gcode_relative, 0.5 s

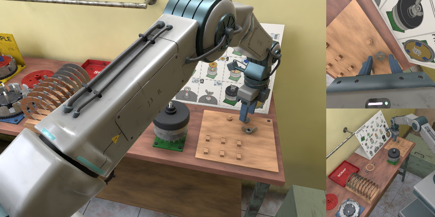R 727 -85 34, 0 0 -100, 98 -18 0, 42. Camera 72 -212 578, 63 44 -64, 56 -83 -2

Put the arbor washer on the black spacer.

G91 G1 X-0.5 Y-0.4 Z-20.8 A0.1 B-0.2 C0.5 S18.2
